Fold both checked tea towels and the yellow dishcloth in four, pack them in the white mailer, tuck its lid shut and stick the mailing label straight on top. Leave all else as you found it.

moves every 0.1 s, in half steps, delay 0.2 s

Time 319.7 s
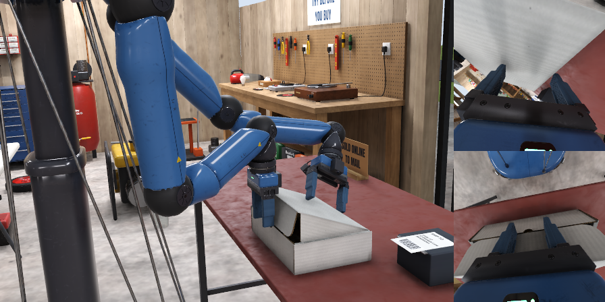C513 R520614534499600500470500595056e470573473 L562611549479567429582552525093e497550580

hold
R503498500 L497498497
hold
hold
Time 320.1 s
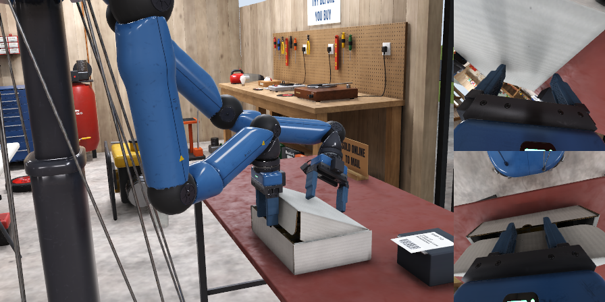C513 R522614534500600500470500595056e472573475 L561611549479567429581552525093e498550580

L496502498502500493500
R500498500 L493506498504500486500
R497498500 L490508498504500483500
R497496500 L489512496506502482500
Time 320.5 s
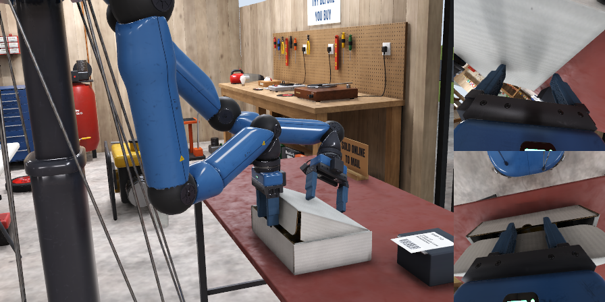C513 R522614534500600500470500595057e472573475 L561611549483569430584548526092e494553579

R493494498 L492512496506502479500
R487490497 L493512498508500478500
R482482497 L495514497508500475500
R475476492 L495512497507502474500
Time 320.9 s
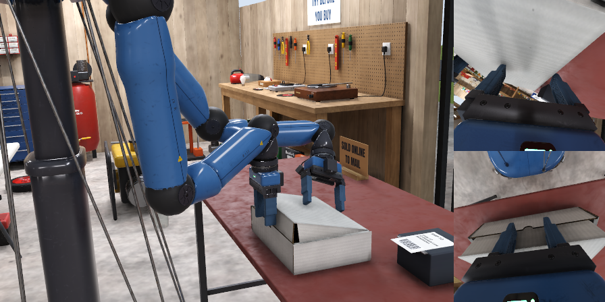C513 R520613533500600500470500595056e471573474 L560613548494575434590533528092e485560578

R472468492503502497500 L495512497507500474500
R475464492506500495500 L495512497508500475500
R486476496505500496500 L496508498507500484500
R494492499 L499504498
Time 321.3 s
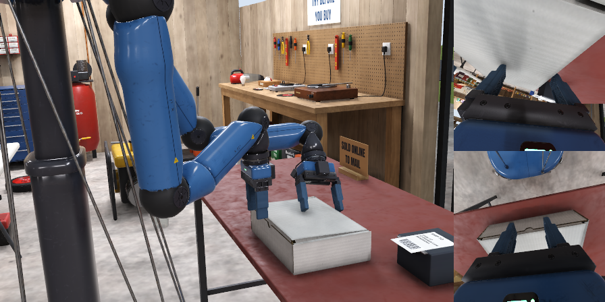C513 R515607532503600502470498595056e467573470 L559615548508578438595514529092e475565576

hold
hold
L499504498
hold
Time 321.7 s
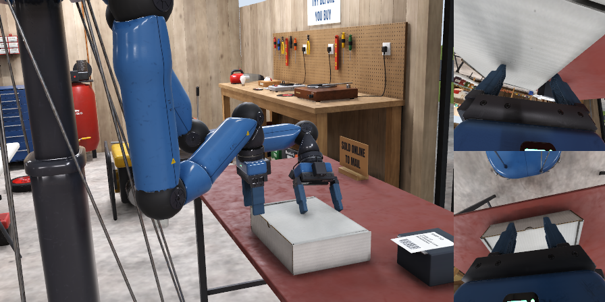C513 R514606532503600503471498596056e467573469 L559615548510578439595511529093e474565576

hold
R518474477505494491500 L489492533
R535450455509486482497 L477480566502500499491
R550454445500476479500 L473474567503500497500
R563470445485468476500 L471476553505500496481
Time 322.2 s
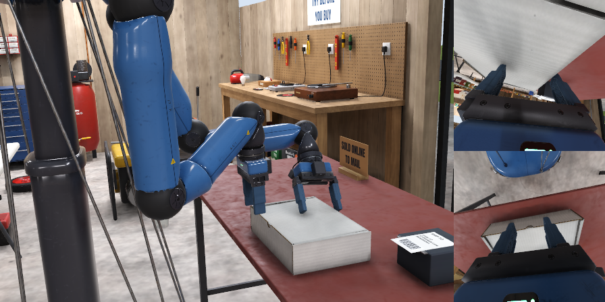C513 R517602529507600506467497594056e465573467 L557614553510579439595511530092e472566578

R574488446475458476500 L471478540506500498500
R584500448469450479500 L473480530507500499485
R593504449471448475497 L472482526507500499500
R595504452477446470495 L472482523507500499490
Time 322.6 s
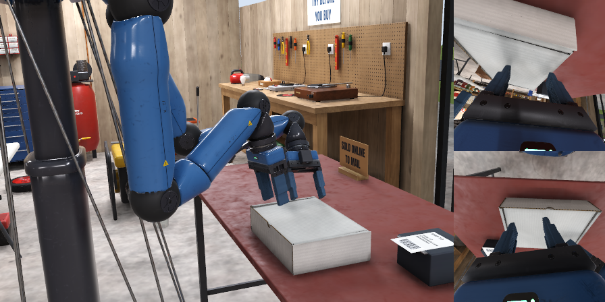C513 R531596517523597500443514581053e466573468 L551609564512581442595508530067e466568579

R591504453480446467500 L470480523507500499500
R591500456482444466500 L471480524507500499491
R592500454479444465500 L471482524506500498500
R592502457479446465496 L472482523507500496490
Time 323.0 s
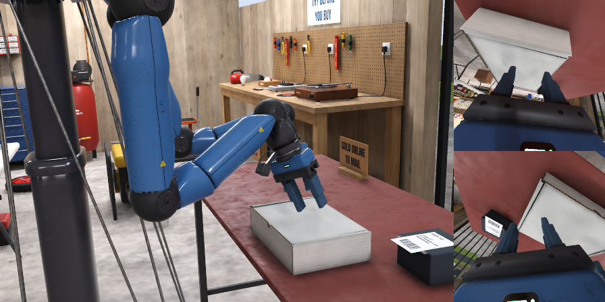C513 R552597506544590498422540548048e463573466 L545604570513584447595505531048e461570579

R590502458480446467500 L474482525507500499500
R586506459482446466500 L474482525507500499492
R575514466485454460500 L475484521507500499500
R559524471491462455500 L479488515
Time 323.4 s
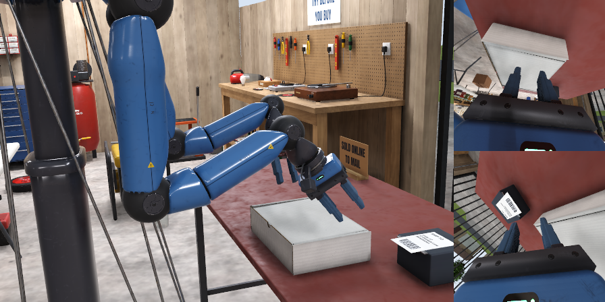C513 R572598497564577508423563507044e461573467 L538600575514586451595502531029e456571579

R537538482497474450500 L488490510503500500500
R519546489503486448497 L492494506
R505534491505496465500
R499514493
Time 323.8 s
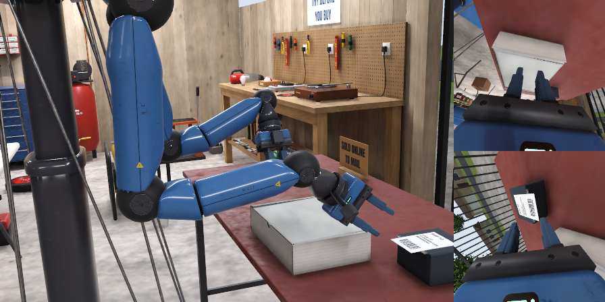C513 R583604492582552523450585487044e455573466 L535598578515588454595500532028e455571578

R500504500500500497500
hold
hold
hold
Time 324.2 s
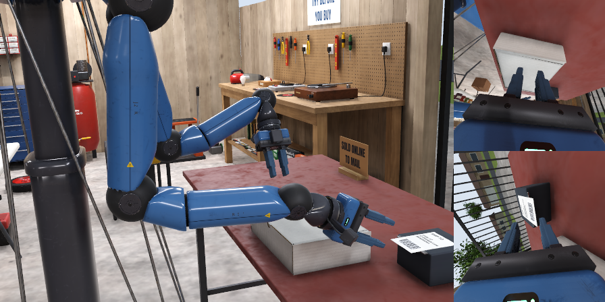C513 R584607491587542525459591488041e454572466 L534598578515588454595501531028e455571578

R519510505
R540520508500502500500
R543524508
R539522509
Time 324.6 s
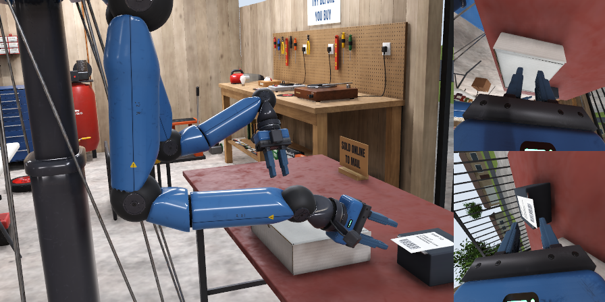C513 R588610492587542524459591488041e459573467 L534598578515588454595500531028e455571578

R530516508
R521510506
R510504502
hold
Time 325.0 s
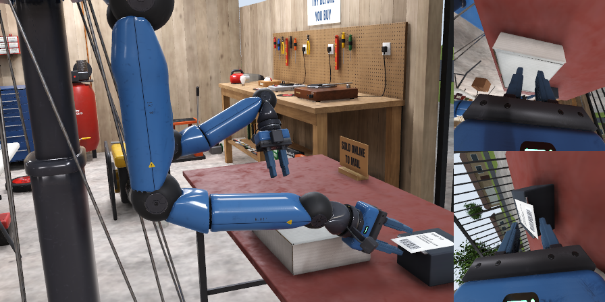C513 R595613494587542524459591488041e465573468 L535598578515588454595501531028e455571578

R499502498
R499500498500502500460
R499500498500502500460
R500500500500500500460
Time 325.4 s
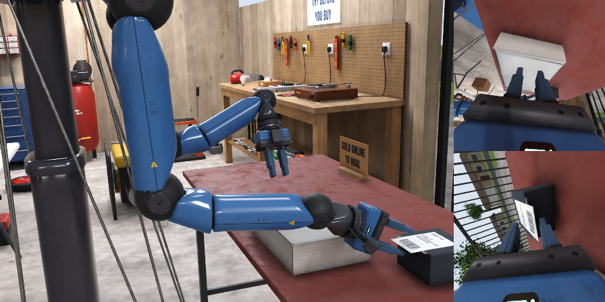C513 R595614494587542524459591489041e467573468 L534598578515588454595501531028e455571578

hold
R500498500500500500468
hold
hold
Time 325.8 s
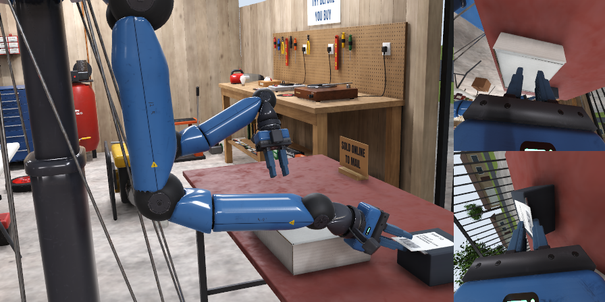C513 R595614494587542523459591489010e467573468 L534598578515588454595501531028e455571578

R497506500
hold
hold
R493490498
R486474496
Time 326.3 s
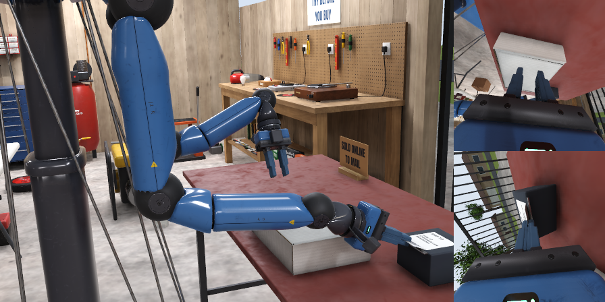C513 R596613494588541524460591489000e467573468 L534598578515588454595501531028e455571578

R481460495499500506500
R480448498498500507500
R476446509498498507500
R470452523498498510500
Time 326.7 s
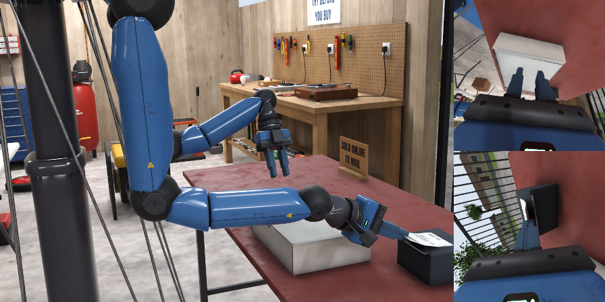C513 R593607493587544523457590489000e463573467 L535598578515588454595501531028e455571578

R462460539498498510500 L501500502
R452468555496496508500
R443474569498496507500
R436480577498496507500
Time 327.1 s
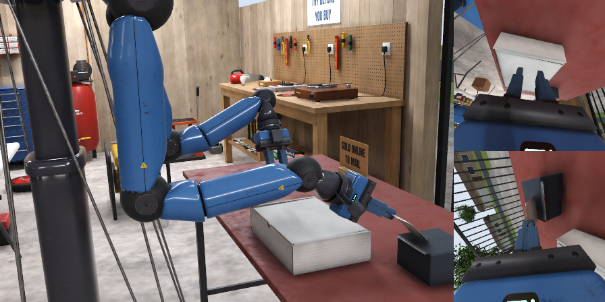C513 R587598498584550523452587487000e460573467 L534598578515588454595501531028e455571578

R432488575498494507500
R430492572
R424498568
R420502564501498502500
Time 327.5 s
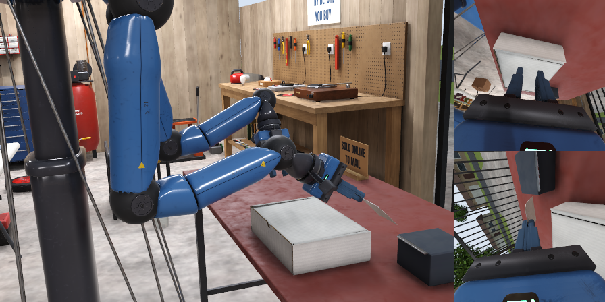C513 R573593514580555525448584483000e456573463 L534598579515588454595501531028e455571579

R417506559
R415506558500498500500
R415508558502498499500
R421508555
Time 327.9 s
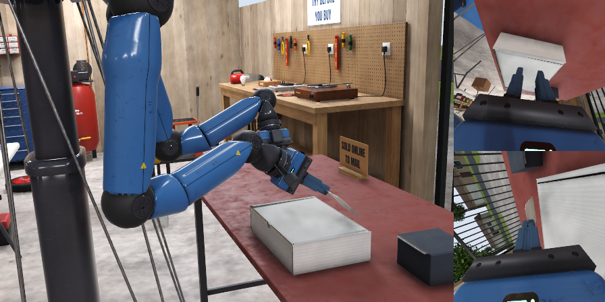C513 R553593529580555525448583483000e455571454 L534598579515588454595501531028e455571579

R451506535
hold
R498502501
hold
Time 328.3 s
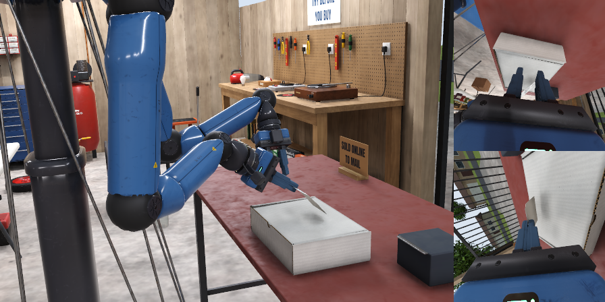C513 R540594538580554526449584483000e458571452 L534598579515588454595501531028e455571579

hold
hold
R499514498 L518504472502502499506
R499530496500502500500 L536508444502502499508
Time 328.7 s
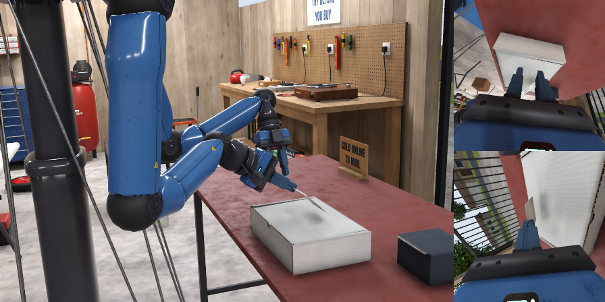C513 R539594538580554526448584483000e458571452 L534598578515588454595501531028e455571579

R498536494498502501500 L541510434500502500500
R498538494 L540512435
R497540497500500503500 L538516437
R496540498498500504500 L537518435
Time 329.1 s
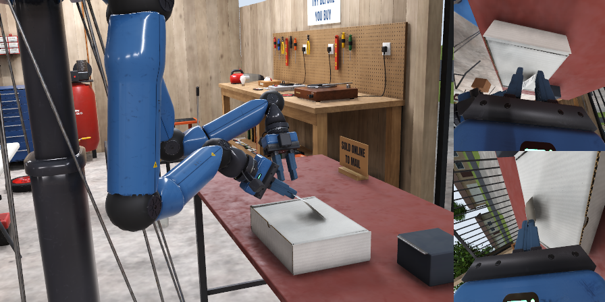C513 R539601538580555525448583483000e458571451 L542600567514588454595500530033e459570576

R497540500498500504500 L536518436
R497538500499500506500 L534518438
R499528498 L527524441
R500516500 L518528446
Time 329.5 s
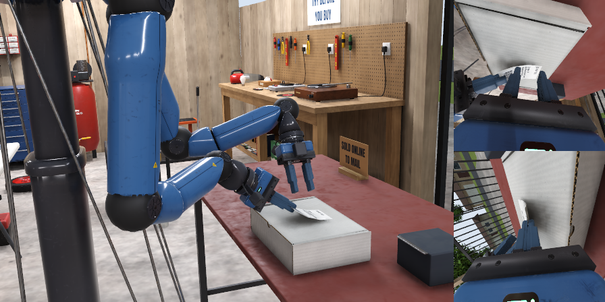C513 R539610537578557525445582482000e458571451 L550604553514588454595500530036e465569573

R500506500498500501500 L509532451
L504532461
L501530476
L499524490
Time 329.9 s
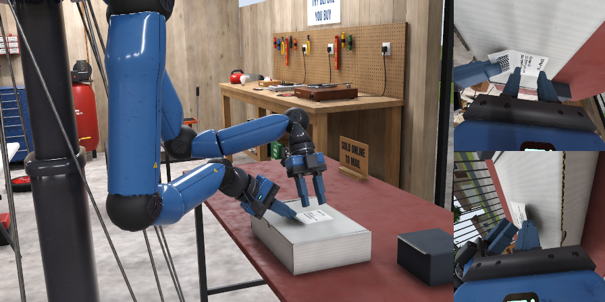C513 R539612537577558524444581482000e458571452 L553610542514588454595500530036e466569571

hold
L499508498
hold
hold
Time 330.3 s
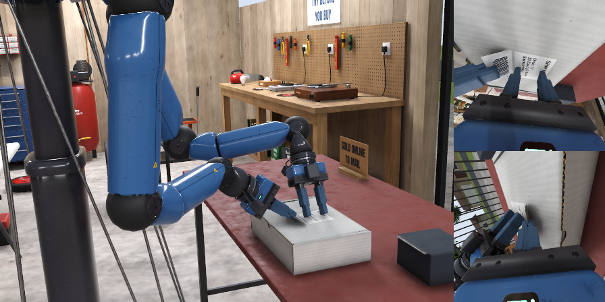C513 R539612537578558524445581482000e458571452 L554614539515588454595500530036e466569570

R500500500500500500500
hold
hold
hold
